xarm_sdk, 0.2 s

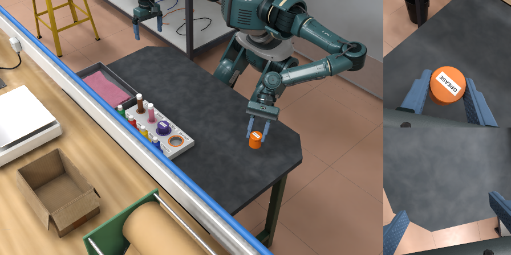R 411 -235 165, 8 9 -99, 100 0 8, 110. L 460 462 86, 62 32 -72, 45 -89 0, 43. Base. Camera 1327 1141 1212, -45 -54 -71, -76 65 -1
right.set_servo_cartesian([411.0, -234.9, 164.7, 175.3, -5.0, 90.6])
right.set_gripper_position(850)
left.set_servo_cartesian([460.4, 462.0, 85.8, 179.9, -44.3, 27.1])
left.set_gripper_position(331)
base.move(0.0, 0.0, 0.0)

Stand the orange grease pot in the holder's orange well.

right.set_servo_cartesian([410.9, -234.9, 164.7, 175.3, -5.0, 90.6])
left.set_servo_cartesian([482.2, 437.4, 87.7, 179.6, -44.8, 24.3])
left.set_gripper_position(309)
base.move(-0.1, -0.3, 0.0)
